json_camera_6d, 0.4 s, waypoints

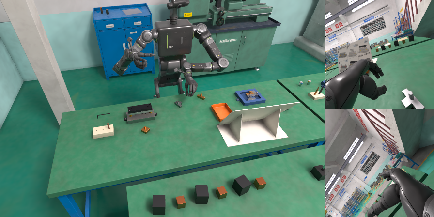R -79 -298 1278, 91 13 -39, -39 52 -76, 96, tips 15 -12 123, 21 106 124, 4 106 125, -13 107 122, -28 104 102. L 195 -106 1623, -10 98 17, -44 -20 88, 28, tips 15 -25 124, 24 -68 126, 6 -68 125, -10 -40 66, -22 -39 60. Base. Camera 1081, -2 -76 -65
{"right": {"position": [-0.079, -0.298, 1.278], "rotation": [-0.106, -0.845, -0.525, -0.393, 0.521, -0.758], "gripper": 0.096, "thumb": [0.015, -0.012, 0.123], "index": [0.021, 0.106, 0.124], "middle": [0.004, 0.106, 0.125], "ring": [-0.013, 0.107, 0.122], "little": [-0.028, 0.104, 0.102]}, "left": {"position": [0.195, -0.106, 1.623], "rotation": [-0.892, -0.015, -0.452, -0.440, -0.199, 0.876], "gripper": 0.028, "thumb": [0.015, -0.025, 0.124], "index": [0.024, -0.068, 0.126], "middle": [0.006, -0.068, 0.125], "ring": [-0.010, -0.040, 0.066], "little": [-0.022, -0.039, 0.060]}, "base": [0.000, 0.000, 0.000]}

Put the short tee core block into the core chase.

{"right": {"position": [-0.080, -0.297, 1.278], "rotation": [-0.106, -0.845, -0.525, -0.392, 0.520, -0.759], "gripper": 0.096, "thumb": [0.015, -0.012, 0.123], "index": [0.021, 0.106, 0.124], "middle": [0.004, 0.106, 0.125], "ring": [-0.013, 0.107, 0.122], "little": [-0.028, 0.104, 0.102]}, "left": {"position": [0.119, -0.083, 1.634], "rotation": [-0.951, 0.167, -0.261, -0.309, -0.553, 0.773], "gripper": 0.028, "thumb": [0.015, -0.025, 0.124], "index": [0.024, -0.068, 0.126], "middle": [0.006, -0.068, 0.125], "ring": [-0.010, -0.041, 0.066], "little": [-0.021, -0.039, 0.060]}, "base": [0.000, 0.000, 0.000]}
